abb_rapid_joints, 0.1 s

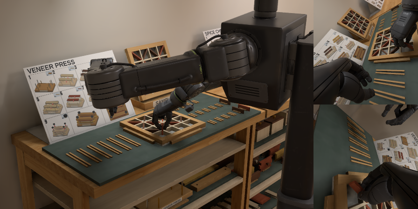R joints 41 37 -78 123 10 -78 49, 421 -61 64, 14 -18 -97, 86 50 3, 2, tips 12 31 105, 17 46 104, 4 46 104, -8 33 56, -18 33 51. L joints 77 48 -89 103 84 -47 -7, 519 109 164, 0 0 -100, -49 87 0, 13, tips 13 -27 105, 20 -52 106, 5 -52 105, -8 -34 56, -18 -33 50. Torso joints 831. Base. Camera -320 1216 705, 48 -80 -35, -86 -51 0
T_ROB_R: MoveAbsJ [41.0,37.0,-78.3,123.1,9.9,-78.0,48.5], vmax, fine, tool0;
T_ROB_R: g_MoveTo 2.1;
T_ROB_R: Set_thumb [12.4,31.1,104.9];
T_ROB_R: Set_index [17.5,45.8,104.5];
T_ROB_R: Set_middle [4.1,45.9,104.1];
T_ROB_R: Set_ring [-8.5,33.3,55.7];
T_ROB_R: Set_little [-18.2,33.1,50.5];
T_ROB_L: MoveAbsJ [76.8,48.2,-88.8,102.8,83.6,-46.7,-7.2], vmax, fine, tool0;
T_ROB_L: g_MoveTo 12.6;
T_ROB_L: Set_thumb [12.8,-26.9,104.8];
T_ROB_L: Set_index [20.0,-52.3,105.7];
T_ROB_L: Set_middle [5.3,-52.1,105.3];
T_ROB_L: Set_ring [-8.3,-34.2,55.6];
T_ROB_L: Set_little [-18.1,-33.2,49.7];
Set_torso [830.7];
Set_base [0.0,0.0,0.0];

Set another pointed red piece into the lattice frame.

T_ROB_R: MoveAbsJ [40.8,37.1,-78.4,123.0,9.0,-77.6,48.7], vmax, fine, tool0;
T_ROB_R: g_MoveTo 0.0;
T_ROB_R: Set_thumb [12.7,39.9,102.1];
T_ROB_R: Set_index [17.2,41.8,103.0];
T_ROB_R: Set_middle [4.1,42.8,102.6];
T_ROB_R: Set_ring [-8.5,33.3,55.6];
T_ROB_R: Set_little [-18.1,33.1,50.6];
T_ROB_L: g_MoveTo 12.8;
T_ROB_L: Set_thumb [13.0,-27.2,104.8];
T_ROB_L: Set_middle [5.3,-52.2,105.3];
T_ROB_L: Set_ring [-8.3,-34.3,55.2];
T_ROB_L: Set_little [-18.0,-33.2,49.6];
Set_base [0.0,-0.1,0.0];
